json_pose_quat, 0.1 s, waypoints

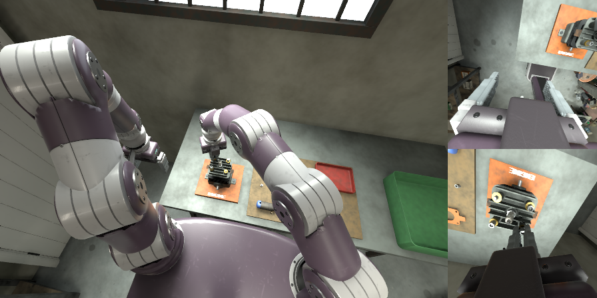R 447 149 976, 0 0 -100, -45 89 -1, 10. L 298 332 1089, 0 0 -100, 0 -100 0, 94. Base. Camera 11 16 1722, 54 11 -84, 21 -98 0
{"right": {"position": [0.447, 0.149, 0.976], "rotation": [0.002, -0.229, 0.973, -0.002], "gripper": 0.010}, "left": {"position": [0.298, 0.332, 1.089], "rotation": [0.001, 1.000, 0.000, -0.001], "gripper": 0.094}, "base": [0.000, 0.000, 0.000]}

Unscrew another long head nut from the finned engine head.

{"right": {"position": [0.448, 0.150, 0.975], "rotation": [0.004, -0.251, 0.968, 0.001], "gripper": 0.000}, "left": {"rotation": [0.000, 1.000, 0.000, -0.001]}}
